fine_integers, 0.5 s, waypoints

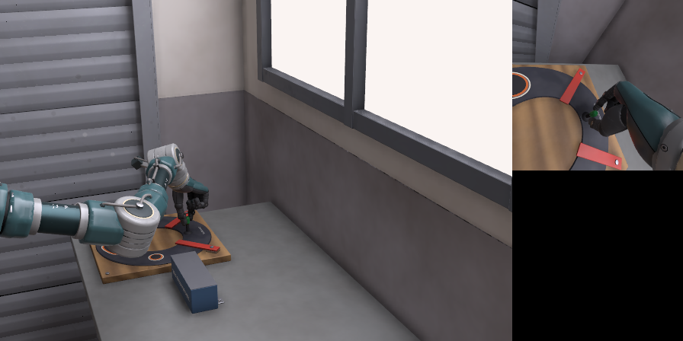R 628 172 66, 0 0 -100, 81 59 0, 7, tips 15 30 124, 17 60 125, 7 44 72, -10 41 65, -21 39 58. Base. Camera 66 -1438 783, 41 85 -33, 90 -44 -2
62784,17234,6638,-14293,-27936,-46,679,1539,3030,12423,1697,6027,12521,667,4389,7193,-962,4128,6454,-2149,3917,5814,0,0,0

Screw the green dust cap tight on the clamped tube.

62855,17255,6729,-14416,-27874,-54,0,1210,4417,12280,2287,4610,12237,666,4382,7194,-966,4137,6378,-2117,3967,5767,-5,-2,3
